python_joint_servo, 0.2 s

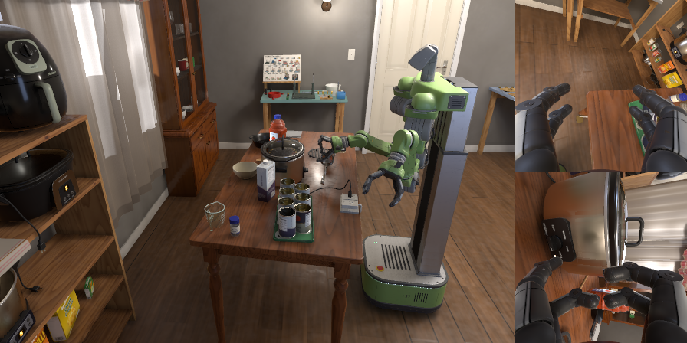R joints -32 -44 66 96 128 58 -160, 548 -38 163, 97 7 -25, 25 -3 97, 59, tips 18 -64 145, 18 11 109, -18 11 108, -18 -11 108. L joints 69 -13 72 94 136 138 -118, 280 626 239, 38 60 -70, 92 -17 35, 91, tips 18 54 146, 18 -53 147, -18 -54 147, -18 54 146. Torso joints 555. Base. Camera 481 1855 905, 19 -89 -42, -98 -20 -3
right.servo_j([-0.561, -0.770, 1.148, 1.671, 2.228, 1.015, -2.785])
right.gripper.move(0.059)
right.move_thumb(0.018, -0.064, 0.145)
right.move_index(0.018, 0.011, 0.109)
right.move_middle(-0.018, 0.011, 0.108)
right.move_ring(-0.018, -0.011, 0.108)
left.servo_j([1.204, -0.235, 1.265, 1.636, 2.371, 2.402, -2.062])
left.gripper.move(0.091)
left.move_thumb(0.018, 0.054, 0.146)
left.move_index(0.018, -0.053, 0.147)
left.move_middle(-0.018, -0.054, 0.147)
left.move_ring(-0.018, 0.054, 0.146)
torso.move(0.555)
base.move(0.000, 0.000, 0.000)

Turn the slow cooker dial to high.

right.servo_j([-0.581, -0.808, 1.211, 1.717, 2.214, 1.096, -2.845])
right.gripper.move(0.058)
right.move_thumb(0.018, -0.063, 0.146)
